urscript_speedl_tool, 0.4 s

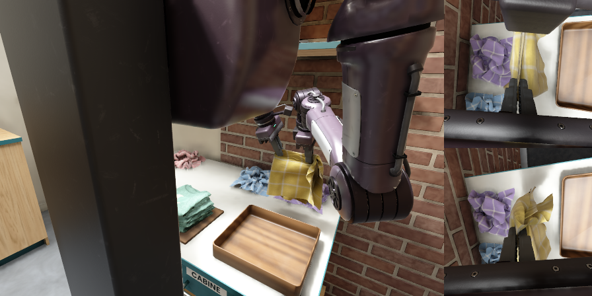R 297 270 707, 25 94 25, -52 34 -78, 3. L 213 268 763, 48 88 7, -52 35 -78, 3. Base. Camera 530, 0 32 95, 100 -1 0

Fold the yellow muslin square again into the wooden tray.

speedl(in_tool([-0.002, 0.023, 0.120, 0.08, -0.01, 0.01]), a=5) # right
rq_move(247) # right
speedl(in_tool([-0.037, 0.023, 0.115, 0.07, 0.00, 0.03]), a=5) # left
rq_move(247) # left
set_base([0.000, 0.000, 0.000])
